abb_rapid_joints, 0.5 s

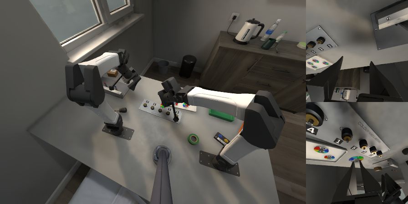R joints 59 11 109 21 96 8, 293 63 73, 41 47 -78, -75 66 1, 15. L joints -8 -6 113 55 74 -46, 350 324 107, 33 -24 -92, 64 77 3, 75. Camera -91 21 635, 55 17 -82, 29 -96 0
T_ROB_R: MoveAbsJ [58.9,11.4,109.1,21.0,96.3,8.3], vmax, fine, tool0;
T_ROB_R: g_MoveTo 14.9;
T_ROB_L: MoveAbsJ [-8.4,-5.5,113.0,55.1,73.6,-45.7], vmax, fine, tool0;
T_ROB_L: g_MoveTo 75.0;

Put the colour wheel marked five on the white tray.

T_ROB_R: MoveAbsJ [44.7,10.6,109.8,20.9,92.5,3.5], vmax, fine, tool0;
T_ROB_R: g_MoveTo 12.2;
